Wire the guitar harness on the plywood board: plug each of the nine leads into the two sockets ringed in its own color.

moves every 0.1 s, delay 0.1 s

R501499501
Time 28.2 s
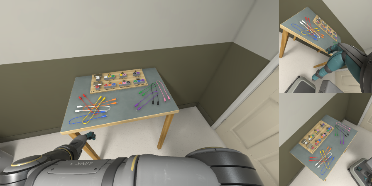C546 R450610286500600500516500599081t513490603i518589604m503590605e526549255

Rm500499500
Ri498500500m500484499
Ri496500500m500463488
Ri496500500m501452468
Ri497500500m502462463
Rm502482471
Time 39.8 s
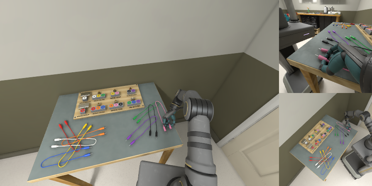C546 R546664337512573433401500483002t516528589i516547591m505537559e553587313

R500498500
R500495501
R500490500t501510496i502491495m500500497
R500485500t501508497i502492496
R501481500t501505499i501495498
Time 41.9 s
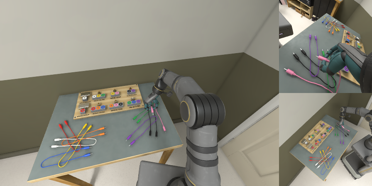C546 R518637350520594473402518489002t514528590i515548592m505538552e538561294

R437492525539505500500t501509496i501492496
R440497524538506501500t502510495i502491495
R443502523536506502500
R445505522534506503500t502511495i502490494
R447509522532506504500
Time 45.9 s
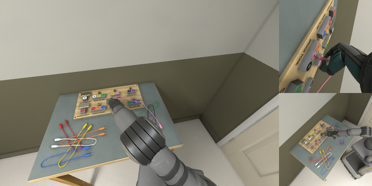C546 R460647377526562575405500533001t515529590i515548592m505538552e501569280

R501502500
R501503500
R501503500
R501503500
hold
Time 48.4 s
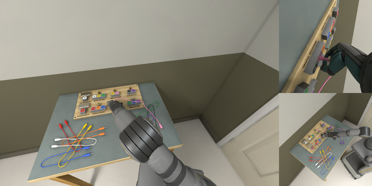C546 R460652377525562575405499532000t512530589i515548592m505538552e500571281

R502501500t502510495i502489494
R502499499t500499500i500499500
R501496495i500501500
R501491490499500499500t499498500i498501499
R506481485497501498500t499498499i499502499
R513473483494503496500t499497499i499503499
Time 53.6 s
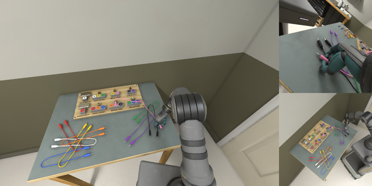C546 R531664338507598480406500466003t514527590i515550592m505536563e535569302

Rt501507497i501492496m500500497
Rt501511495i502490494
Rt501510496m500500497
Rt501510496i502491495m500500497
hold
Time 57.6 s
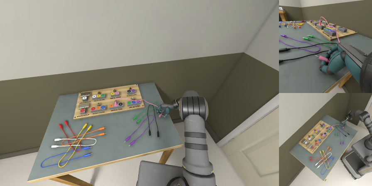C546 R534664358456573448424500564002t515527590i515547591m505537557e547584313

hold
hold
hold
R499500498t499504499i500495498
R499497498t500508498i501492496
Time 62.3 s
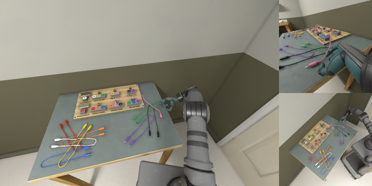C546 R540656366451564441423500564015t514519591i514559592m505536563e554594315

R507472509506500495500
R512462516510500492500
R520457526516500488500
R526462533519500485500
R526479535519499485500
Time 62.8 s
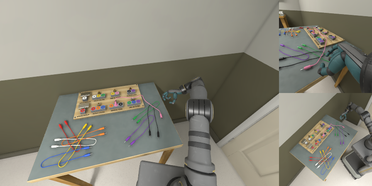C546 R546643373459577451423500564016t514519591i514559592m505536563e554588313

R523497531516499486500
R515509520511500491500
R508512510506500495500
R502509503503500498500
hold
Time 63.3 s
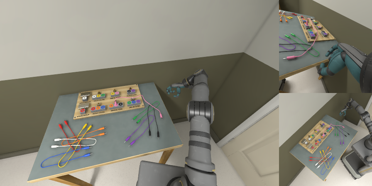C546 R554643383473590466423500563016t514519591i514559592m505536563e557591314

hold
hold
R498502497t501503500i500497500e494497500
R495505492500498500500t500503499i500497499m500500499e490493499
R488511483500490500500t500502500i500498500m499500500e487491499
R482517474500481500500t500503499i500497499m500500499e485493500
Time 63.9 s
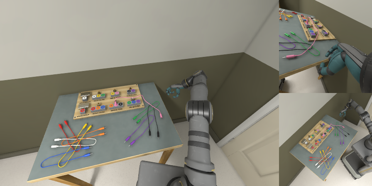C546 R553644383473591467423500563014t514520591i514558592m505536563e555590314

R477522469500470500500t501500500i500500501m500501500
R475523468500462500500t500502499i500497499m500500499
R476522469500460501500t500499500i500501500m500500501
R477520471499461501500
R479520472499468500500m500500501
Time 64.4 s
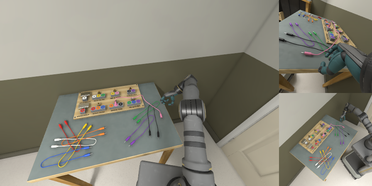C546 R544653370490591459403500524010t514523590i515555591m505536562e548591315

R480520473500475500500
R483518475500485500500
R486516479
R491513486
R495510493
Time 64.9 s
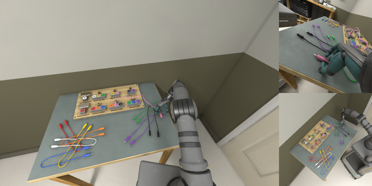C546 R536662359504591458401500489012t514522590i514557591m505536563e541589315

R499506498500500500500
hold
hold
Rt500502501i500498501
Rt500504501i500496501
hold
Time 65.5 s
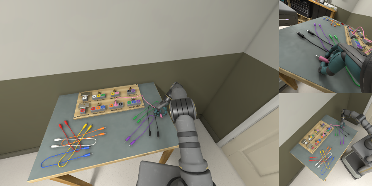C546 R534664357505591458401500489011t515522590i515556591m505536563e540589315

Rt500504500i501495500
Ri501495500
Ri500495500
Rt499502500i500495500
Rt499502500i500496500
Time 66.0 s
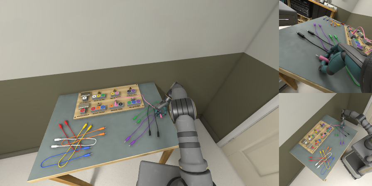C546 R534664357505591458401500489004t515526590i515550591m505536563e540589315

Rt499500500i500499500
Rt500504498i501496498m500500498
Rt500508496i501493495m500500497
Rt501509496i502491495
Rt501510496i502491495m500500497
Ri502491496m500500497
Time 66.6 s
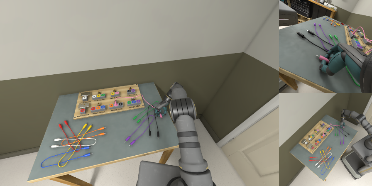C546 R534664357505591458401500489001t515528589i516547590m505536560e540589315

hold
R501498499m500500497
R501494500
R501489500e497496498
R501486500t502507497i497494497m500500498
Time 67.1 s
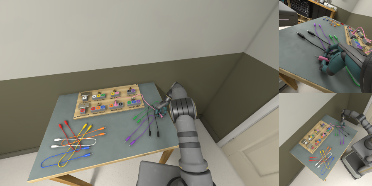C546 R535663357505591458401500489001t514528590i520546591m505537556e540588315

R501489500t502504499i497497499m500500498
hold
Rm500501498
hold
hold
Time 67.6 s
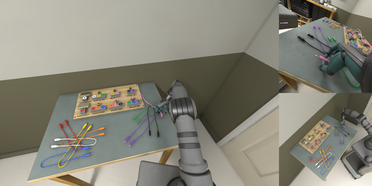C546 R535660357504591458401500489002t516527590i516547592m505537553e539587314

hold
R501500506500503500500t501503498i500497498
R502500512500509500500t501503499i500498499m500500501
R504500519500520500500t500502499m500500502
R505500521501531499500i500499499m500500503
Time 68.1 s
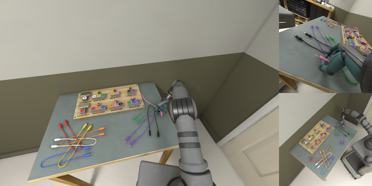C546 R535660359503591458400500493003t516527590i516547592m505538553e540588315

R505500521501539499500
R504500519502543499500m500499502e501477489
R505500517502545499500i500498499e497473487
R505500515502545499500e495472484
R504501513501543500500t500503499i500497499e494474484
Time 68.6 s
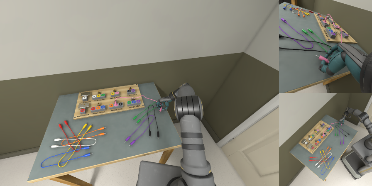C546 R536661369479591465415501553003t516527590i516548592m505537556e542582312

R504501512501540500500i500496499
R503501511501536499500i500497499
R503502510501531499500
R502504510501525499500m500500501
R502505510501518499500
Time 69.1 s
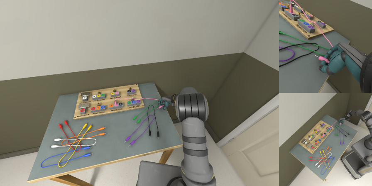C546 R537661374465592481454501589002t515527590i515548592m505537556e539572305

R501507508501511500500
R501507505500505501500
R501507502498501506500
R501505501496500512500
R501504501495500517500
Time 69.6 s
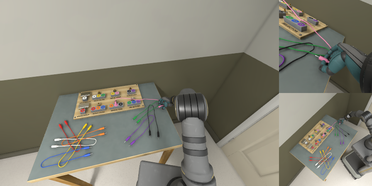C546 R537664377461591487470500595002t515527590i515548592m505536557e539572305

R501504500494500518500
R501504500494500519500
R501504500493500519500
R501504500493500519500
R500504499494499517500i500497499
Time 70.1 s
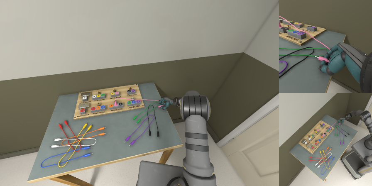C546 R537664378436574480470500595002t516527590i516547591m505536557e546580311

R500503499496499512500t499504499m500501499
hold
hold
R499503499499500501500
hold
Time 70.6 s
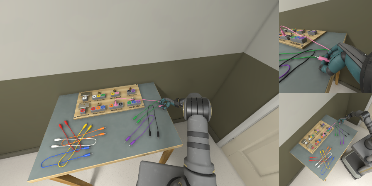C546 R536664377427565477470499595003t515527590i515547591m505537556e551585313

Rt500505499i501496499
R499500499t500508497i501492497
R499497499t500511495i502490495m500500499e496499500
R499492499m500500498
R500486499t501511495i502489494
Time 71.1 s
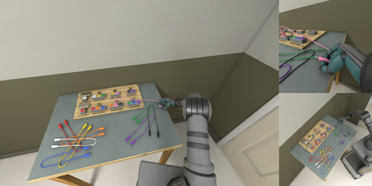C546 R536664377427564477470500595002t515528590i515547592m505537555e550585313

R501480500t501508497i502492496m500500498
R501479500t501505498i501495498
R500484500
Ri499495497
hold
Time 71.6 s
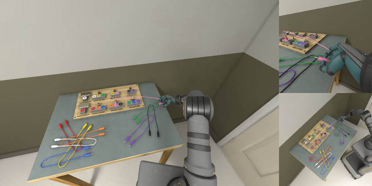C546 R536657377427564477470500595002t514527591i517547592m505537553e549580310

hold
hold
hold
R494493502502499499500
R486484505506497497500
R470470510513492493500
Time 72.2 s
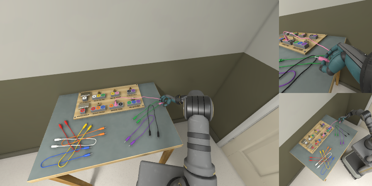C546 R536656377427564477470500595002t515527590i515547592m505537553e549580310

R456460515519488489500
R446456518526484485500
R441459518530482483500e471480483
R440466518532481482500
R441473517533481482500t499506498i501494497
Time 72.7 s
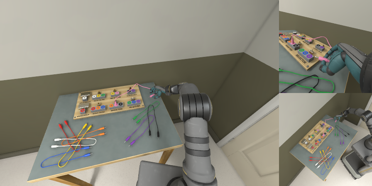C546 R520642383441579485454482587002t515527590i515547592m505537553e540571304

R444480517533481482500t500507497i502493496
R445486516533480481500t500508496i502492495
R446491515533480481500t501509496i502491494
R447495515533480482500t501510495i501490494
R448499515533480482500t501511495
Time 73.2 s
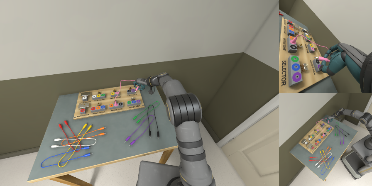C546 R495633392467593515423465554002t514528590i517547592m505537553e530569301

R449503515533481482500e477513504
R449507515533481482500i502490494
R450511514533481482500
R453516514531482483500
R458521512528483484500
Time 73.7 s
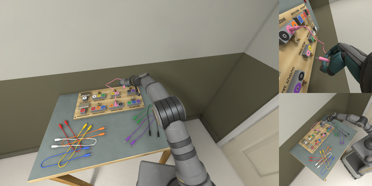C546 R473634400483583553404474511001t513528590i516546591m505537553e521575303

R468525509522487488500
R479526507515492492500
R489522504508496496500
R496516502t502508496i502493496
R499509500t501505498i501495498m500501499
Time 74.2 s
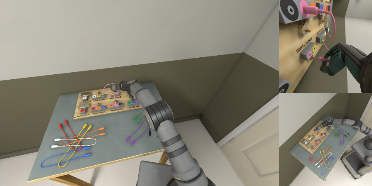C546 R457644406485564576401495484001t513528590i516546591m505537553e515586308

R501504500
hold
hold
hold
R501499499500501503500
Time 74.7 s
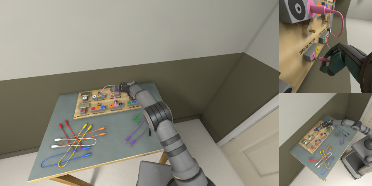C546 R456647406485563576401496484003t513527590i516547592m505538552e515588308

R501500499501503506500
R501502498502504508500e498497497
R501502499502505507500e491498494
R501502499502504505500
R501501500
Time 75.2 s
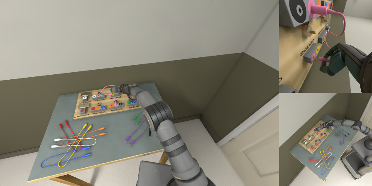C546 R456647406483561578401488487003t513527590i516547592m505538552e515587308

R502502500e494502498
R501503500500500500500e494504499
Re494503498
R501502500
hold
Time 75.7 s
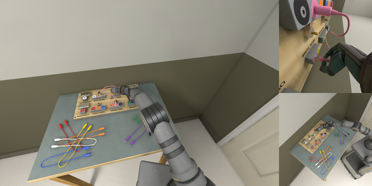C546 R456648406483560579401486489003t513527590i516547592m505538552e512587307

hold
hold
hold
hold
hold
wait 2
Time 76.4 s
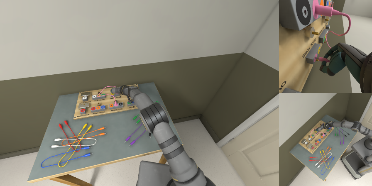C546 R456649406483560579401487489003t513527590i516547592m505538552e512588307

R502501500t502509496i502492495m500499501
R502502500t502512495i502490494e496502498
R502505500e493505498
R502507500t502514493i501488492e491507498
R502509500t504516492i503486491e492507498
R502510500t504517490i503484489e493508499
